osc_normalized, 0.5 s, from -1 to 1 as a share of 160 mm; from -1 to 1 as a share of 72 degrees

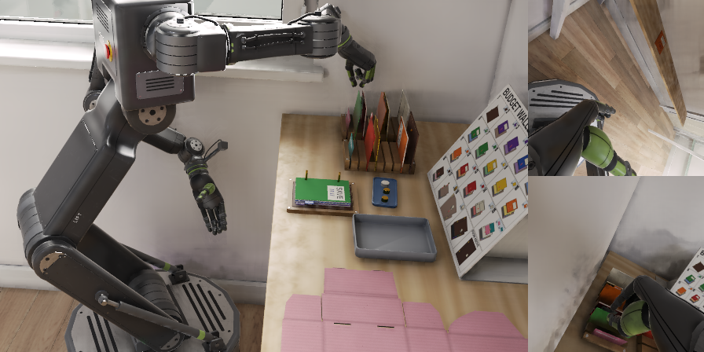R 634 11 920, 9 15 -98, 84 -54 0, 0, tips 15 37 124, 16 57 126, 6 44 74, -10 40 66, -21 39 59. L 176 -23 607, -40 -91 -8, -52 16 84, 96, tips 15 12 123, 21 -106 124, 4 -106 125, -13 -107 122, -28 -104 102. Base. Camera -338 -1427 1616, 37 78 -51, 91 -41 3

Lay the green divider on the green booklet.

[0.001, -0.048, -0.116, 0.000, 0.000, 0.000, 1.00, 0.000, 0.000, 0.000, 0.000, 0.000, 0.000, 0.000, 0.000, 0.000, 0.000, 0.000, 0.000, 0.000, 0.000, 0.000, 0.000, 0.000, 0.000, 0.000, 0.000, 0.000, -1.00, 0.000, 0.000, 0.000, 0.000, 0.000, 0.000, 0.000, 0.000, 0.000, 0.000, 0.000, 0.000, 0.000, 0.000, 0.000, 0.000, 0.000, 0.000]
